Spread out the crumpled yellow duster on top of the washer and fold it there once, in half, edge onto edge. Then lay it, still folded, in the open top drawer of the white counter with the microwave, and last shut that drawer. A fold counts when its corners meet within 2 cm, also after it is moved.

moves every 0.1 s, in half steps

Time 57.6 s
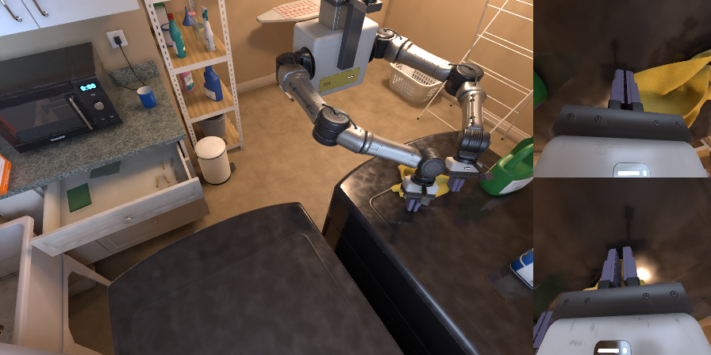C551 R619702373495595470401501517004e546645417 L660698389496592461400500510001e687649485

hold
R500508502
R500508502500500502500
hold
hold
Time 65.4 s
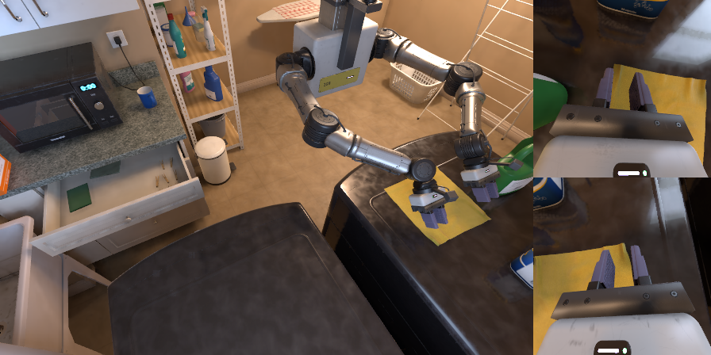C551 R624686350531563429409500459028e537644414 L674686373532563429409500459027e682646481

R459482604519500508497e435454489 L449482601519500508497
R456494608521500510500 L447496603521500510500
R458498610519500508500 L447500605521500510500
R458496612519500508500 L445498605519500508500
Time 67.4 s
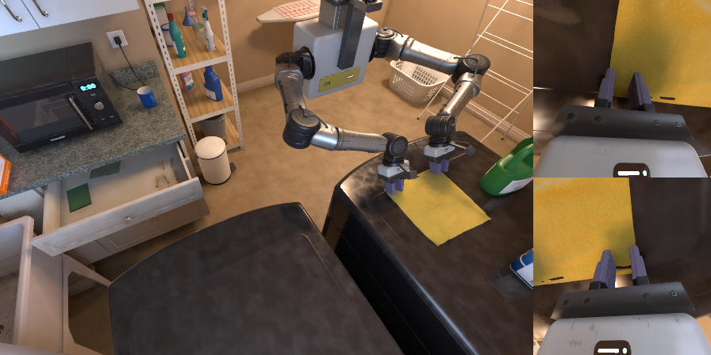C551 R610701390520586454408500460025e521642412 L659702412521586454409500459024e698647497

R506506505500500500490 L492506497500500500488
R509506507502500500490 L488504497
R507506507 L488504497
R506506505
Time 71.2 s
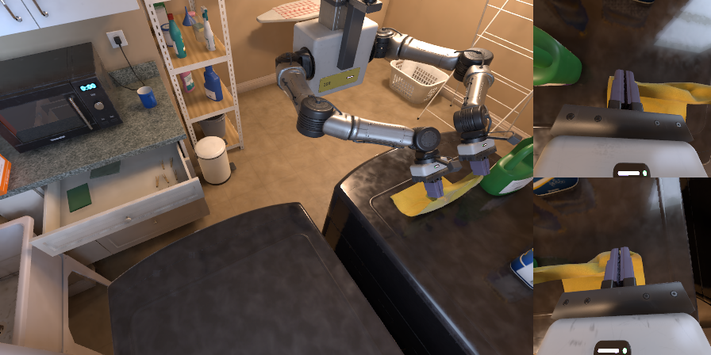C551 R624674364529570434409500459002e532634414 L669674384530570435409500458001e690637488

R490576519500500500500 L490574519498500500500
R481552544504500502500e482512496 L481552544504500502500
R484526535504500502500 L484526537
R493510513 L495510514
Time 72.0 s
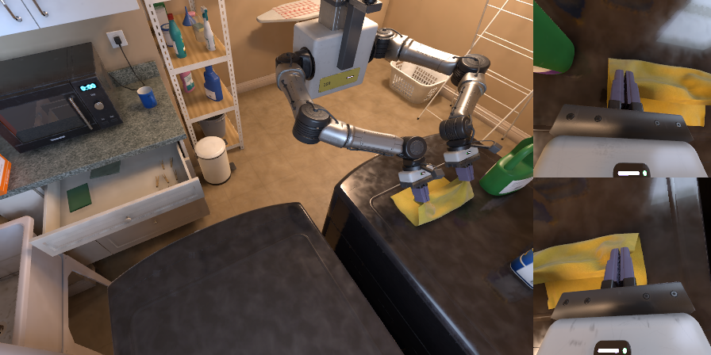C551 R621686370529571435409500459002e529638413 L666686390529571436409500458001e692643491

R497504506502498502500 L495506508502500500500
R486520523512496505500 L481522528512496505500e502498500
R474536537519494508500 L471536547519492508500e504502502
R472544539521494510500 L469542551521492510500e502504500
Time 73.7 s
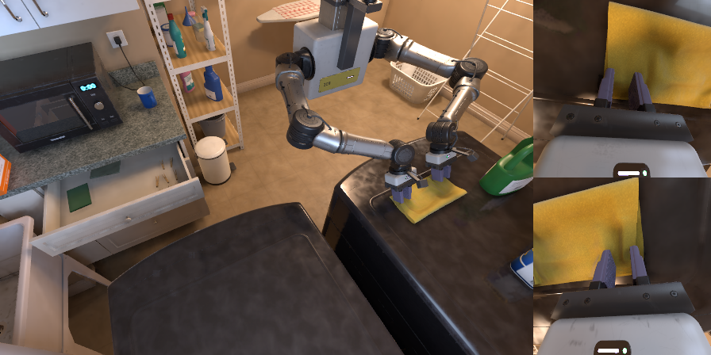C551 R614701382523586455411500454025e524643412 L657701404523586455412500453025e693647491

R492504497 L506500505
R486504495 L511502507
R485504492 L513502507
R487504493 L514502505
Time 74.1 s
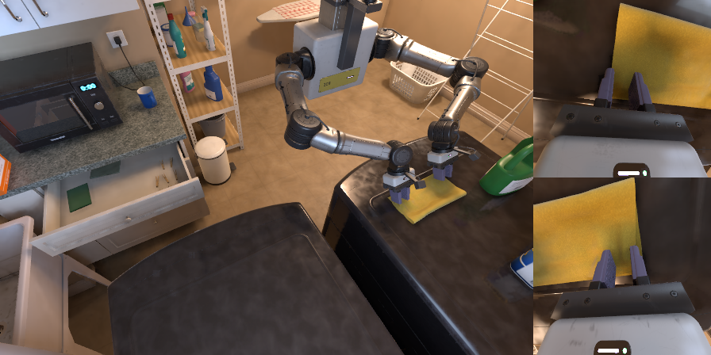C551 R612701381523586455411500454026e522643412 L660701406523586455412500453025e694647493

L508500505
hold
hold
hold
R498482498 L500480500
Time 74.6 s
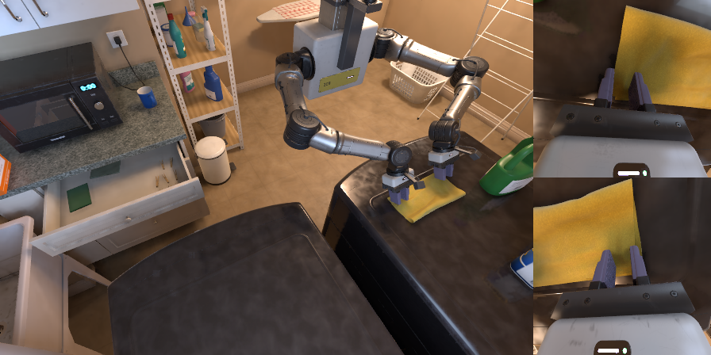C551 R611701380523586455411500454026e522643412 L660701406523586455412500453025e695647493

R500460498502500502505 L498458502502500500505
R511436491506500503500 L489436505506500503500
R520430486508500505508 L481430510510500505508
R524436484510500505500 L476436514512500505500
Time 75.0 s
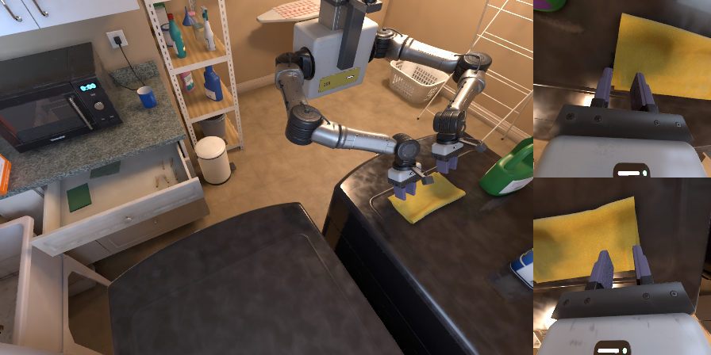C551 R613690379521588458411500454034e524638412 L658690407522588459412500453033e695641493

R522452486510500505500 L480452514510500505500
R513474491 L487474509
L496492504
hold
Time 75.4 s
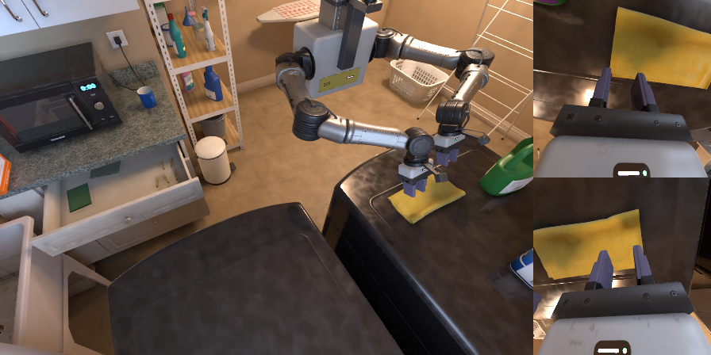C551 R616684377519591462411500454034e528635413 L656684409520590462412500453033e694638493

hold
R500498500
hold
hold
R498500498 L502500498
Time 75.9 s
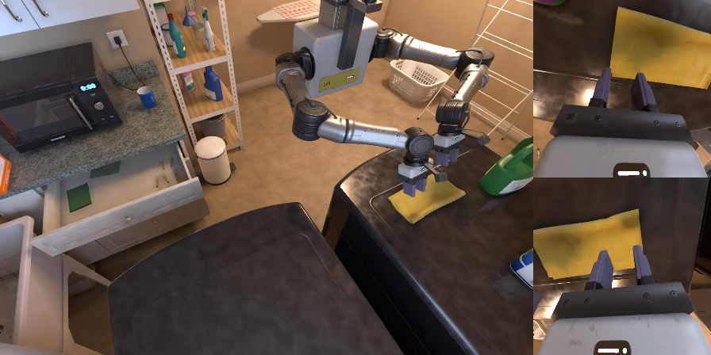C551 R616683377519590462411500454034e528635413 L656684409520590462412500453033e694638493

hold
hold
hold
R473500493509498493505e466500496 L484510476498510500504
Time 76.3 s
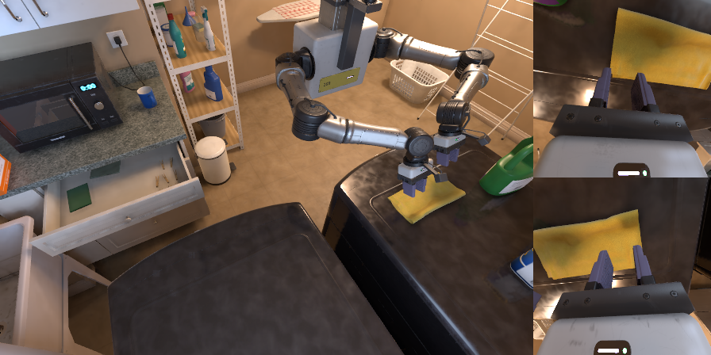C551 R616683377519590462411500454034e528635413 L656683409520590462412500453033e694638493

R443500484516498486512e428508494 L469520449492522497510
R416500475520496478500e400518496 L453528429488530497500
R412502477523496476519 L454530425488532497510
R418502477523496474500 L458530425488532495500
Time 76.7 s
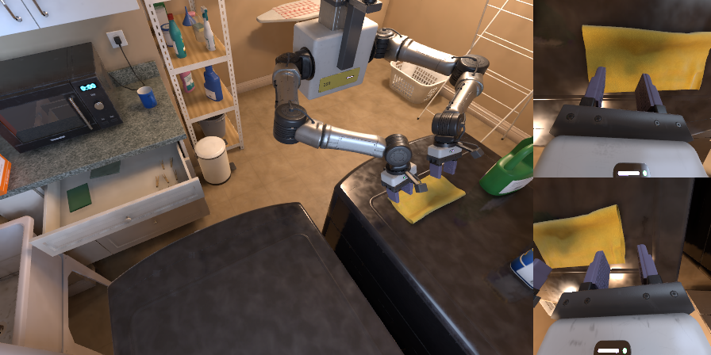C551 R601684373532591475414518453049e510638412 L648689396514588454404499471049e687642485

R428498478523494476507 L459526433486530497500
R436500481520494480500 L469524450490522497500e468514475
R443502486516496484503 L483526470494512499500
R451502487516498486500 L492526483
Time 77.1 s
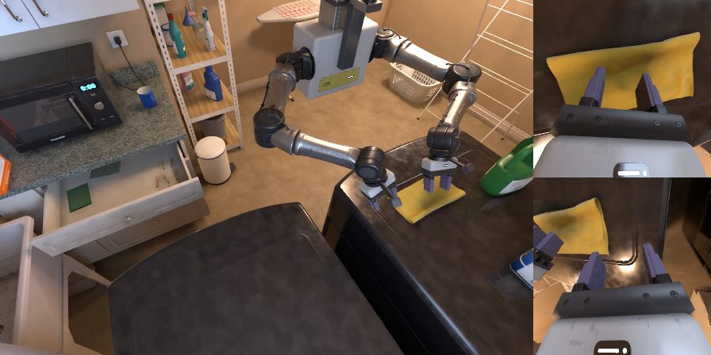C551 R587683369547588489419537454059e495643415 L642694385507584446401500486049e680646480

R455502487515498488503 L497532492
R457502487515496488500 L498532496
R459504490516496486504 L494530497
R463508492518496486500 L468520495500502500500
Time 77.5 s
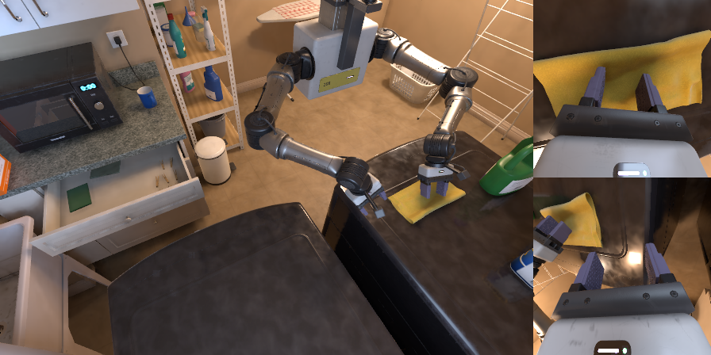C551 R578684366555583500425550457066e488647417 L641700384507584446401500486049e679650479

R467512492518496486505 L441508490
R469514493520496484500 L421500484500504500500
R469516493522496484505 L415502483
R469518493522494484500 L415500483500502500500
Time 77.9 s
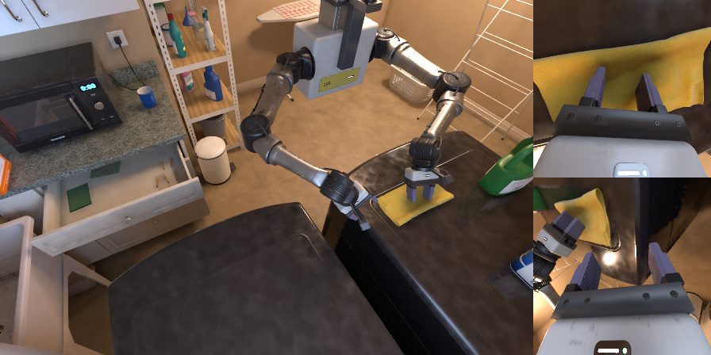C551 R571687365564576513432564463076e485652418 L626701381506584446401500489049e669651473

R469516493520494484505 L415500483500502500500
R466516494520494484500 L415502483500504500500
R467516492520496484504 L417500483500504500500e434494473
R469516493520496484500 L419500483500504500500e432496475
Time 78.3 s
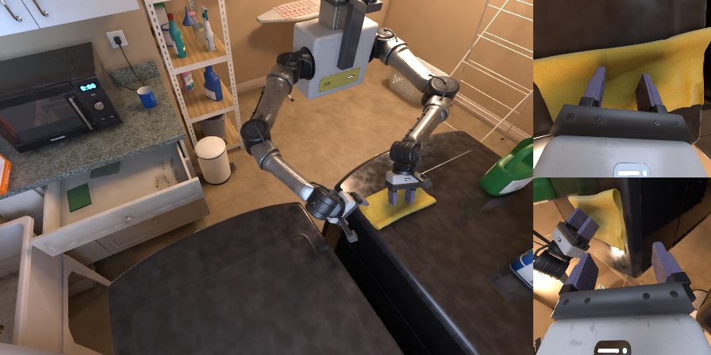C551 R564690363572565527442576471085e485657419 L609701377505584446400500491049e656651467

R472514495517496488500 L427500486
R482508496511496493500 L455502491
R494502497504498496500
hold
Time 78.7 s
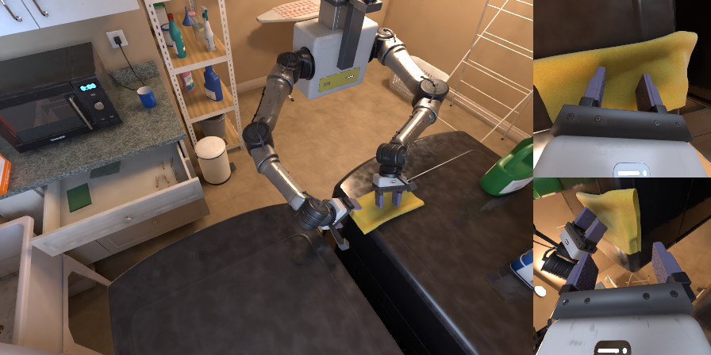C551 R560692362575557534448582476085e487660418 L599701375504584446400500492049e647651464

hold
hold
hold
R500502502
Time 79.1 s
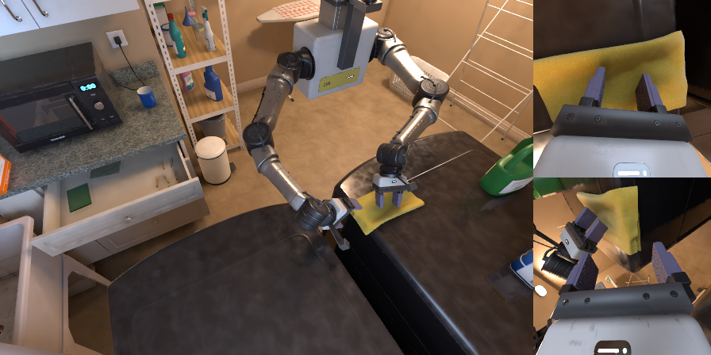C551 R561692362575557534448582476085e487660418 L599701375504584446400500492049e647651464

hold
R500502500
hold
hold
hold
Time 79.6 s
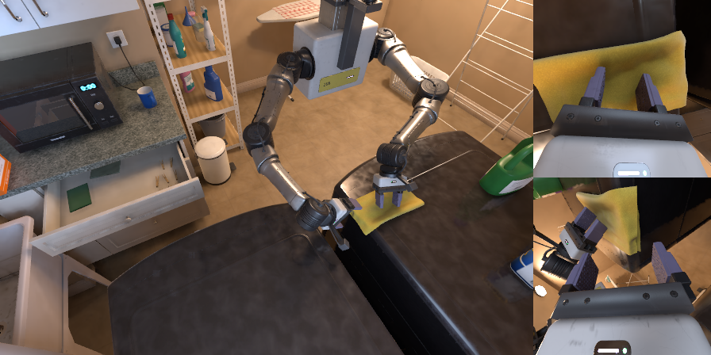C551 R560692362575557534448582476085e487660418 L599701375504584446400500492049e647651464

R521518508
R541538516
R552548522
R548546519
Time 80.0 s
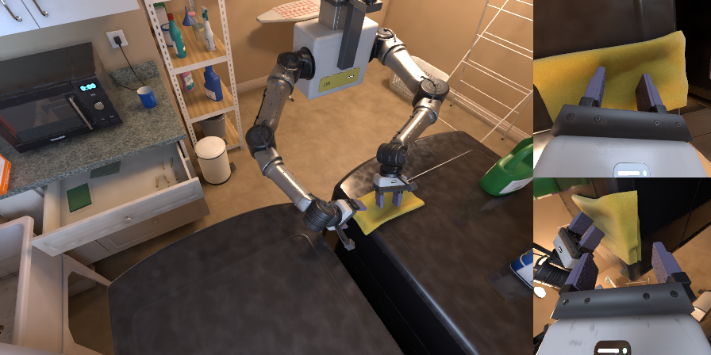C551 R567698365575557534448582476085e489663418 L599701375504584446400500492049e647651464

R542540519
R538532518
R535528516
R531526515500500500479
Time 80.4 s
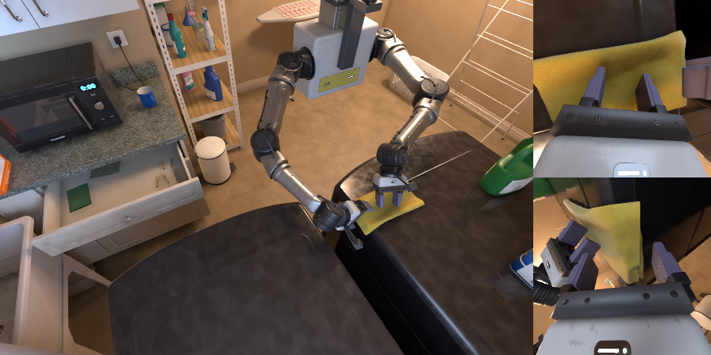C551 R576705369575557534448582476085e493667418 L599701375504584446400500492049e647651464

R515512508
R498498498500500500460
R489490493500500500460
R486490495500500500460
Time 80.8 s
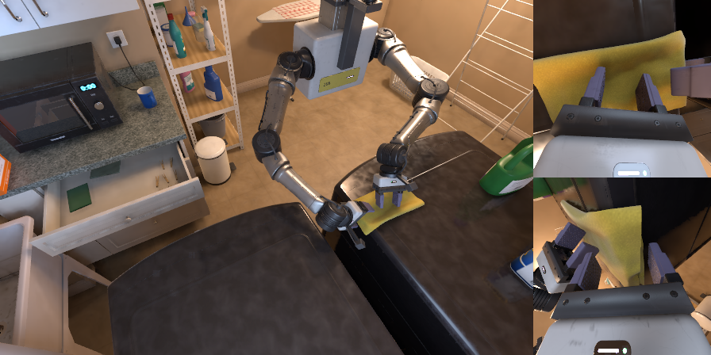C551 R577706369575557534448582476070e494668418 L599701375504584446400500492049e647651464

R486490495500500500460
R486492495500500500460
R486492495500500500460
R488492495500500500463
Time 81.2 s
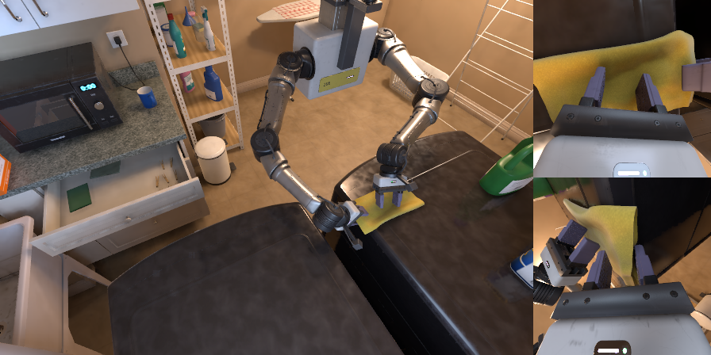C551 R574704368575557534448582476034e492667418 L599701375504584446400500492049e647651464

R492494497
hold
hold
hold
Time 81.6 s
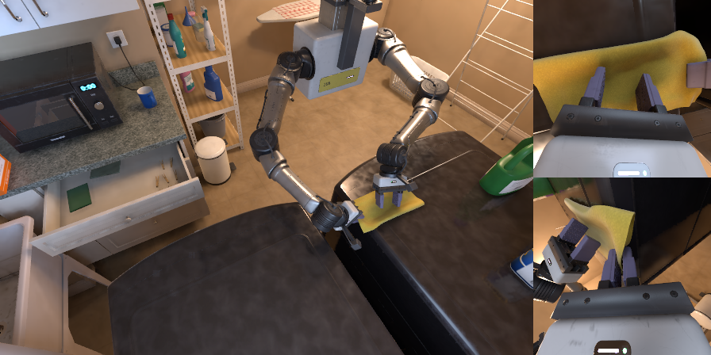C551 R573704368575557534448582476007e492666418 L599701375504584446400500492049e647651464

hold
hold
R500500500
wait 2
R500488500 L500470504
R502474500500500502500 L503440510
R504462502495498510500 L509432527502498500500
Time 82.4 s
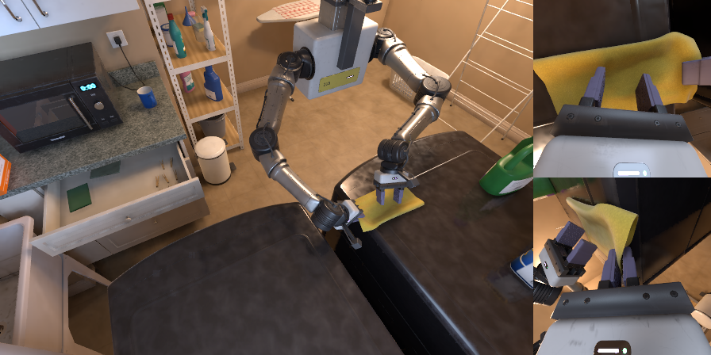C551 R573701368574558534448582476007e492665418 L599695376504584446400500492049e649648464

R506454505490496519500 L517448548506496501500
R507444509487494527500e501440488 L523454571508494501500
R509434509485494531500 L529450584508492501500
R507430509485494531500 L533448592508490501500
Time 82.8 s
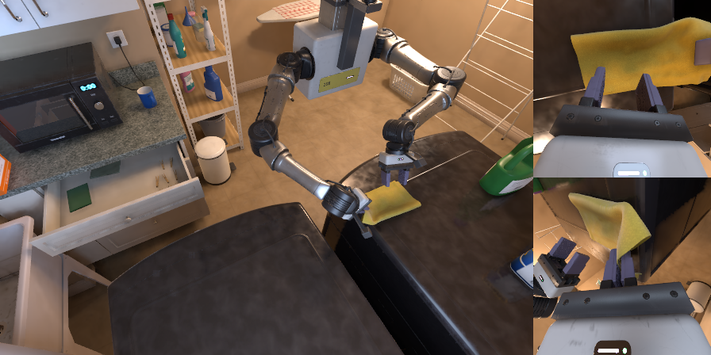C551 R575690369562572530435569467004e492654416 L604685390506586450401500488049e661641468

R501430508485492533500 L534450594510490501500e565456535
R495428510483490532500 L539454593510492501500
R489426507481486532500 L541458589510492501500
R481428508477480532500 L543464587510490501500
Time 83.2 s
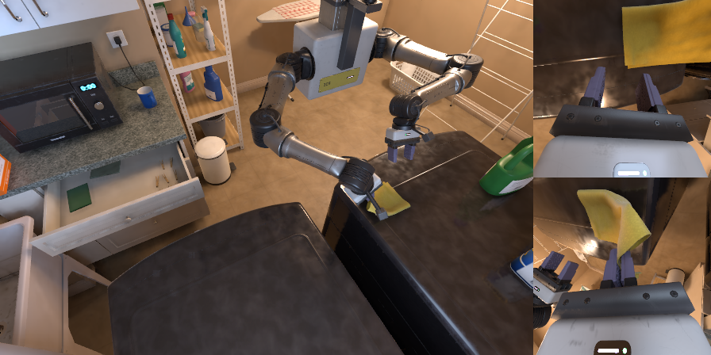C551 R574677371545586524425551457004e494641415 L610676406508589454402500482049e675633476

R475428507475476532500 L543466585510490503500
R469428507472474533500 L546468583510490503500
R465428504472472533500 L550470584510490501500
R461430504472472533500 L550472582510490501500
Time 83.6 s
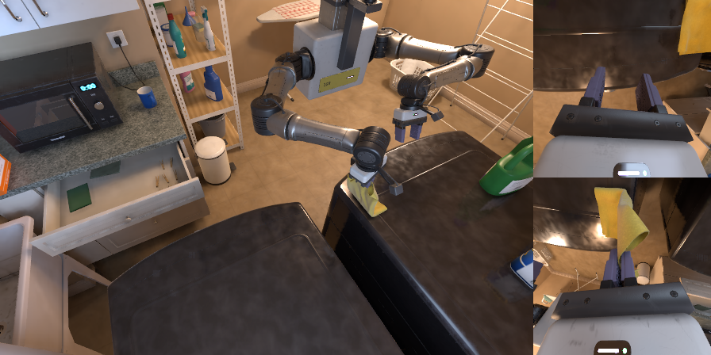C551 R568660372516598510427519434004e496629416 L621668426510592461403500475049e686629486

R458432502473472531500 L550474580510490503500
R454440499473470529500 L550476578510490503500e548480559
R450446497473468525500 L550474578510490503500
R446454494476464520500 L552474580508490503500
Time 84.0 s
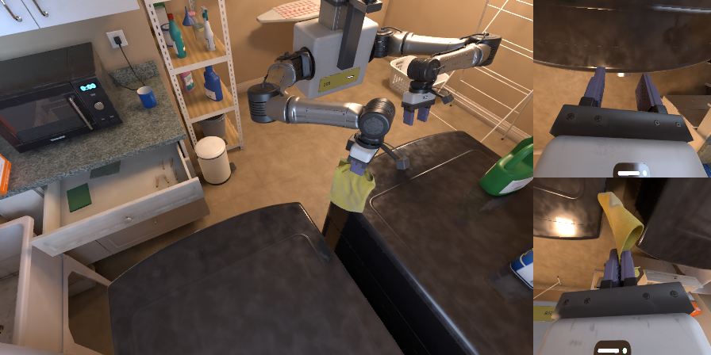C551 R559648372497600494439493421004e493620418 L630663441511594467405500469049e697625499

R441458492476458514500e449478523 L554476582508490503500
R437466487477456510500 L554476578508492503500
R437472485477456510500 L551478574508492503500
R441478486479458510500 L549480569508492503500
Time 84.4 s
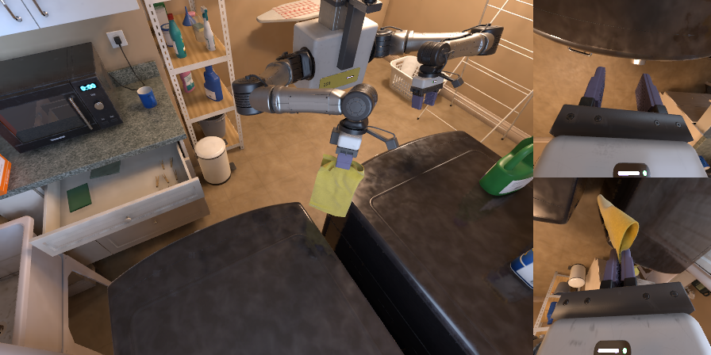C551 R545640370493596472470472409004e481617423 L642657459511596472407499462049e706624514

R447482488481464508500 L542482561508492503500
R467488492487478505500 L526490537506494501500
hold
L502500500
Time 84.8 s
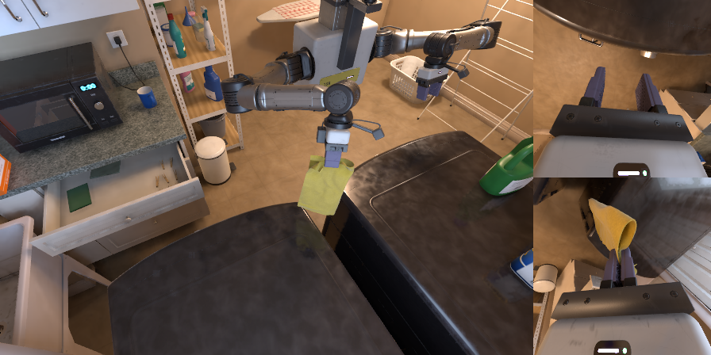C551 R538637368495592462488462408004e474618426 L648655468511597476409500459049e710624523

hold
hold
hold
hold
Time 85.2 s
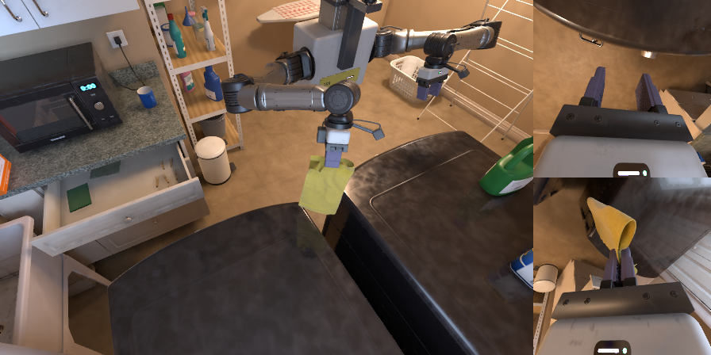C551 R538637368495593462488462408004e474618426 L648655467511597477409500458049e710624523

hold
hold
hold
hold
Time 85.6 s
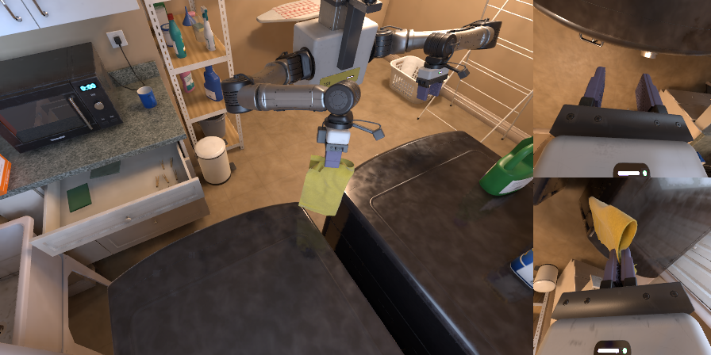C551 R538637368495593463487462408004e474618426 L648655467511597477409500458049e710624523

hold
hold
hold
hold
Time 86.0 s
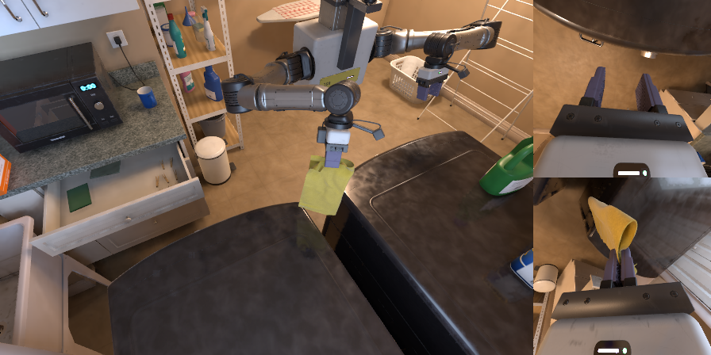C551 R538637368495593463487462408004e474618426 L648655467511597477409500458049e710624523

hold
hold
B500499498
B500495491
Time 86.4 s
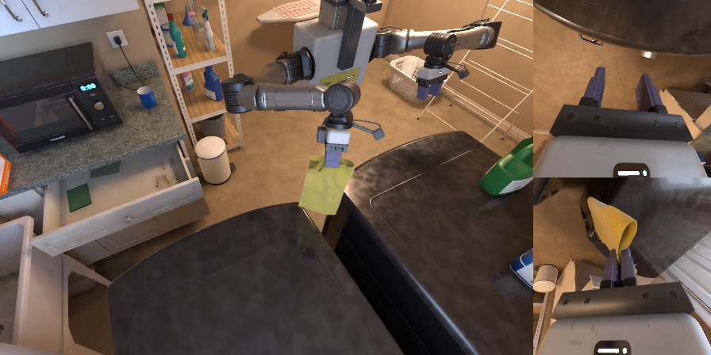C551 R538637368495593463487462408004e474618426 L648655467511597477409500459049e710624523

B500489481
B501482471
B502476461
B502470453
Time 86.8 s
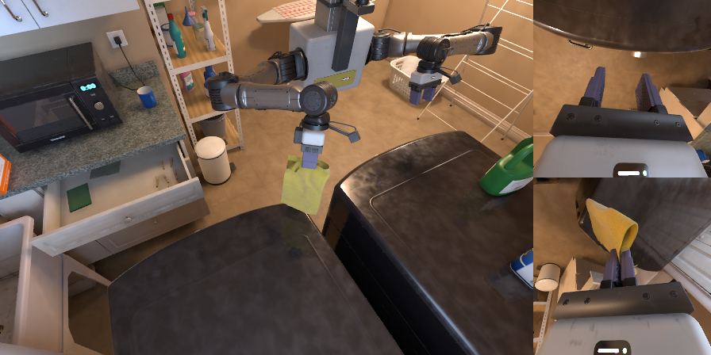C551 R519637368492593463480462410004e459618431 L636655458509597476406500466049e702624509

B503465444
B506460437
B508455430
B511451425
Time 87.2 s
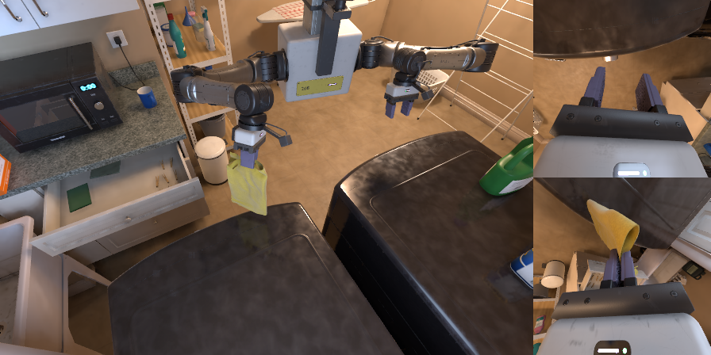C551 R475637371485593465465462415004e427618443 L606655439505597475401500483049e680624477

R498500502 B515449420
B519448418
B522447417
B525448416
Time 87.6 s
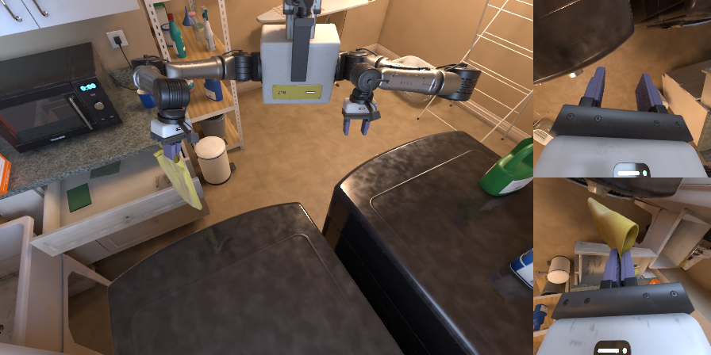C551 R419637382478593469445462425004e390618463 L563655417499597474400500507049e643624437

B528451416
B530454419
B531458422
B531463427
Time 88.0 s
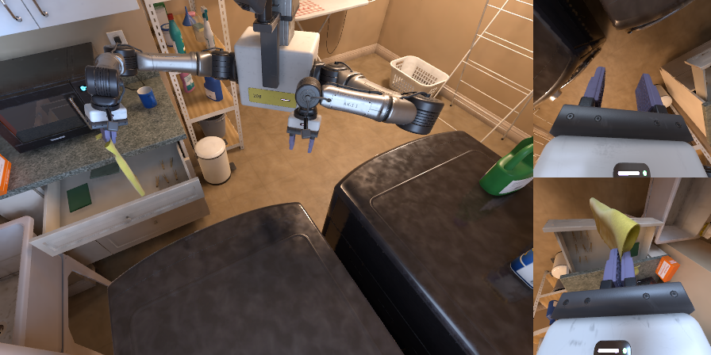C551 R368637401471593476429462440004e359618487 L516655401492597475405500530049e599624401

B530468432
B529473439
B526478446
B522483455
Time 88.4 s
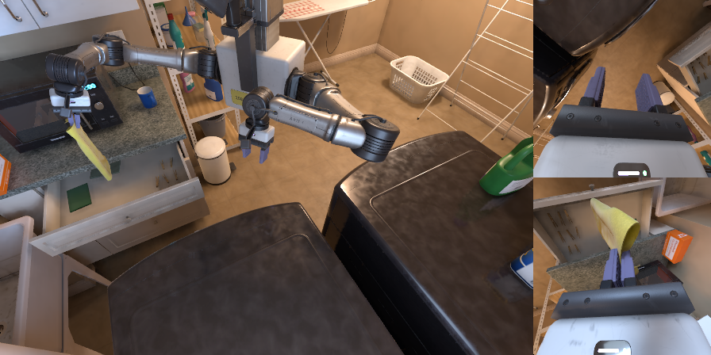C551 R335637419467592481420462454004e342618506 L481655393488597477412500547049e563624378

B517487465
B513491475
B508495484
hold
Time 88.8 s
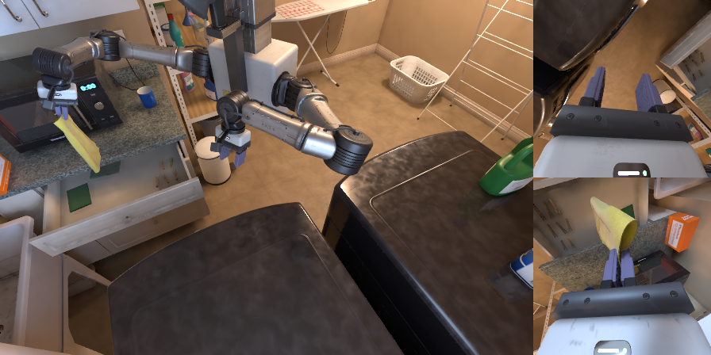C551 R323637429466593484416462461004e337618515 L465655390486597478416500554049e546624369

hold
hold
hold
hold
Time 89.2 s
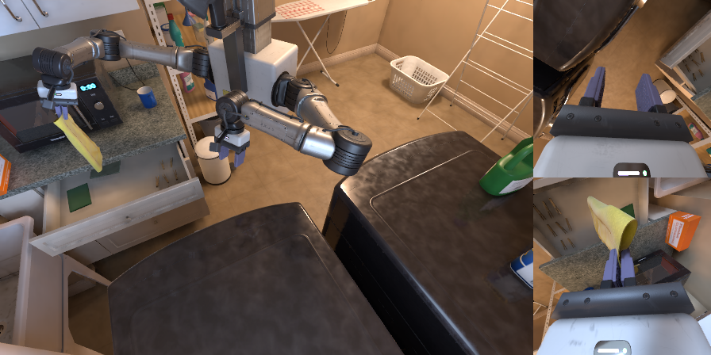C551 R323637429466593484416462461004e337618515 L466655391486597478416500554049e546624369

hold
hold
hold
hold
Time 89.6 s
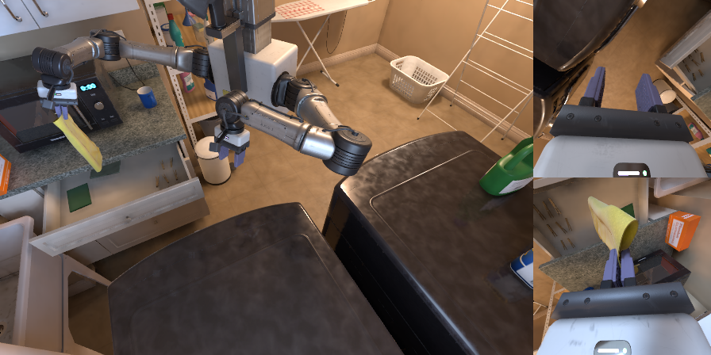C551 R323637429466593484416462461004e337618515 L465655391486597478416500554049e546624369

hold
hold
hold
hold
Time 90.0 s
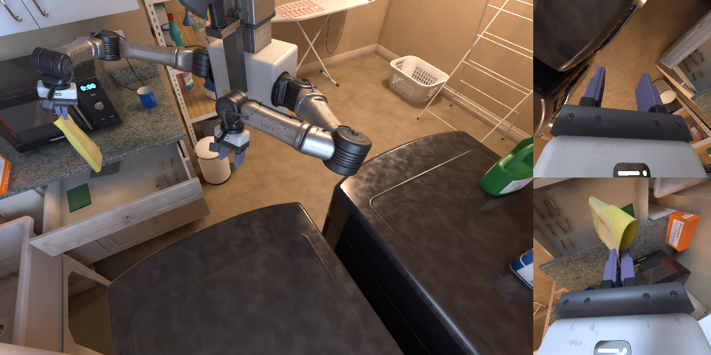C551 R323637429466593484416462461004e337618515 L465655391486597478416500554049e546624369

hold
hold
hold
hold
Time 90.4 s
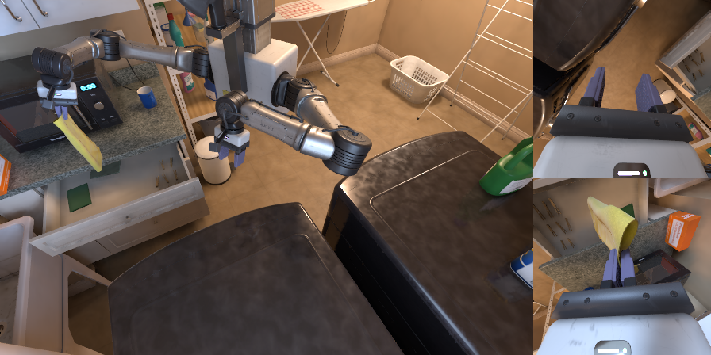C551 R323637429466593484416462461004e337618515 L465655391486597478416500554049e546624369

hold
R478528500
R454556499
R438576499
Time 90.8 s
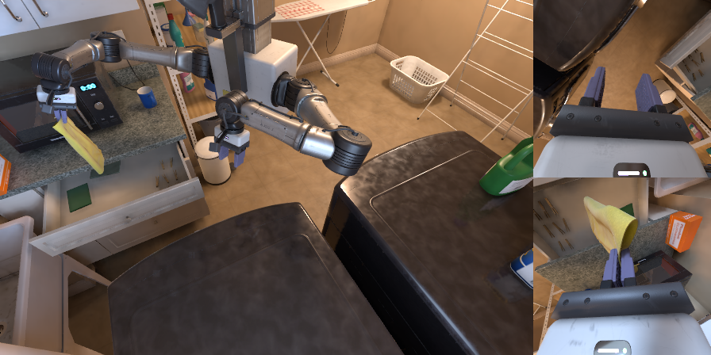C551 R318643429466593484416462461004e336621515 L465655391486597478416500554049e546624369

R434580497
R432584497
R432584499
R432584499500502500500
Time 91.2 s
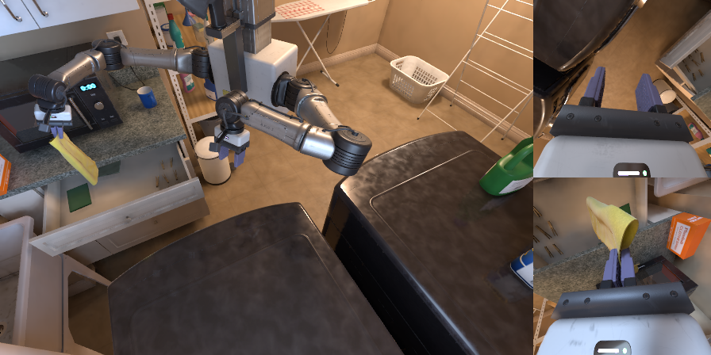C551 R306658429466593484416462461004e334629515 L465655391486597478416500554049e546624369

R434586499
R438590498
R442592496e500530484
R452596495500500500500
